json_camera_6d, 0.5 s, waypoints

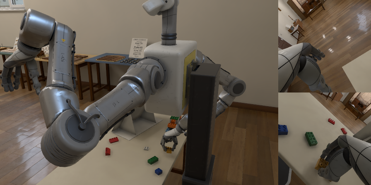R 193 364 1505, 2 94 34, -98 -5 20, 26, tips 15 29 134, 25 71 135, 6 71 135, -11 45 62. L -373 -13 780, 2 94 35, 92 12 -38, 104, tips 9 10 133, 25 -112 135, 6 -113 135, -11 -113 131. Base. Camera 917, -2 -94 -34
{"right": {"position": [0.193, 0.364, 1.505], "rotation": [-0.203, 0.339, -0.919, -0.979, -0.054, 0.197], "gripper": 0.026, "thumb": [0.015, 0.029, 0.134], "index": [0.025, 0.071, 0.135], "middle": [0.006, 0.071, 0.135], "ring": [-0.011, 0.045, 0.062]}, "left": {"position": [-0.373, -0.013, 0.780], "rotation": [0.400, -0.326, 0.856, 0.916, 0.125, -0.381], "gripper": 0.104, "thumb": [0.009, 0.010, 0.133], "index": [0.025, -0.112, 0.135], "middle": [0.006, -0.113, 0.135], "ring": [-0.011, -0.113, 0.131]}, "base": [0.000, 0.000, 0.000]}

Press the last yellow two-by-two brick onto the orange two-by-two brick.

{"right": {"position": [0.209, 0.269, 1.574], "rotation": [-0.216, 0.338, -0.916, -0.976, -0.056, 0.209], "gripper": 0.010, "thumb": [0.017, 0.056, 0.124], "index": [0.024, 0.055, 0.130], "middle": [0.006, 0.058, 0.130], "ring": [-0.011, 0.046, 0.061]}, "left": {"position": [-0.373, -0.014, 0.781], "rotation": [0.400, -0.324, 0.857, 0.916, 0.124, -0.381], "gripper": 0.104, "thumb": [0.009, 0.010, 0.133], "index": [0.025, -0.112, 0.135], "middle": [0.006, -0.113, 0.135], "ring": [-0.011, -0.113, 0.131]}, "base": [0.000, 0.000, 0.000]}
